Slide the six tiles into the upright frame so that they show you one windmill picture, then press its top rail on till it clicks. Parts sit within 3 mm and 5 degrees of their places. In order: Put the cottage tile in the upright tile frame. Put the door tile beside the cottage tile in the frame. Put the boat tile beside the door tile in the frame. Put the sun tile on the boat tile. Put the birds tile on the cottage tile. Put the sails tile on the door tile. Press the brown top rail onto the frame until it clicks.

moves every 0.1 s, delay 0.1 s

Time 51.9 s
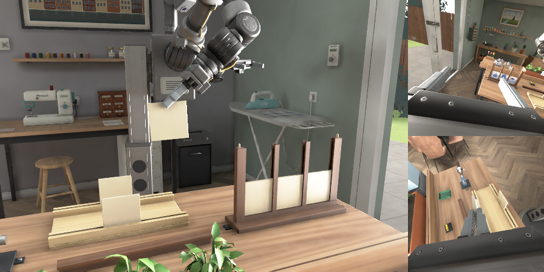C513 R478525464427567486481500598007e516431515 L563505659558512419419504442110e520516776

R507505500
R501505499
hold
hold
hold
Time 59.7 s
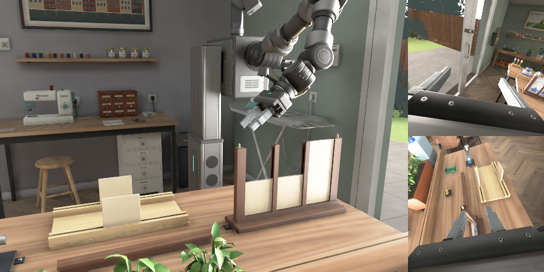C513 R529545482428564473465501594044e601446528 L635505698571512431430504429110e572516805

R445515507
R445515507
R445515507
R451513507
R461510505e500541487
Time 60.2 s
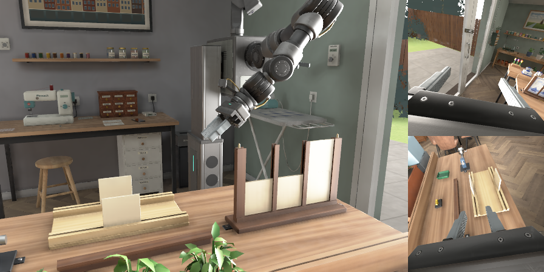C513 R501553485428564473465501594044e591460518 L635505698571512431430504429110e572516805

R471508503e515556490
R473507503e517568492
R466509505
R454513506
R446516507e464571496
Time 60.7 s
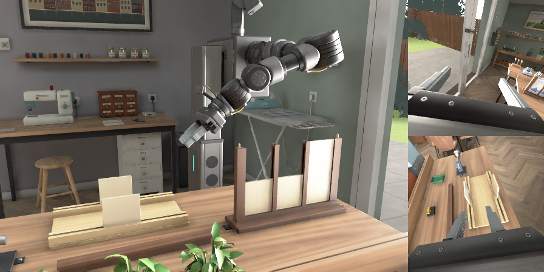C513 R484558487428563473465500594044e594490512 L636505698571512431430504429110e572516805

R442516509501501500500e452554498
R443516509e448535499
R445515508e447524501
R445514507e446520504
R446515507e446520508
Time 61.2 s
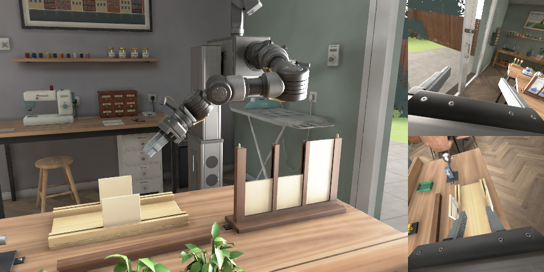C513 R455566491428564474466500594044e570515512 L635505698571512431430504429110e572516805

R447517507
R451519506
R462519504
R479518502
R493513499
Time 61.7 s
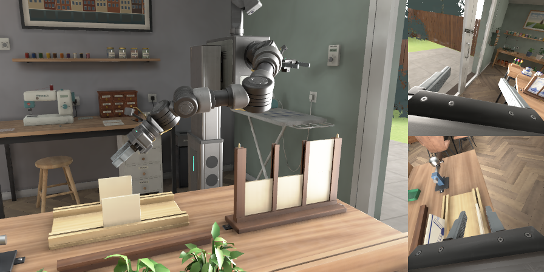C513 R432575494428564474466500594044e545524517 L635505698571512431430504429110e572516805

hold
R501502499
hold
hold
R500509499
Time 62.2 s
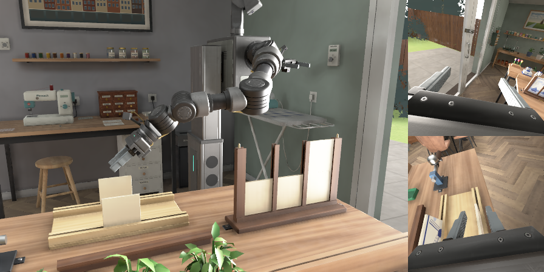C513 R430578494428564474466500594044e543526519 L635505698571512431430504429110e572516805

R501517499499500500500
R501522499
R501520500
R500517500
R500511501
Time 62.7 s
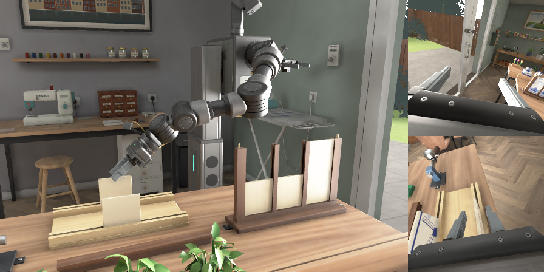C513 R430587494428564473466501594044e542529520 L635505698571512431430504429110e572516805

R500505500
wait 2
R500500500500500500460
R500500500500500500460
R500500500500500500460
R500500500500500500463
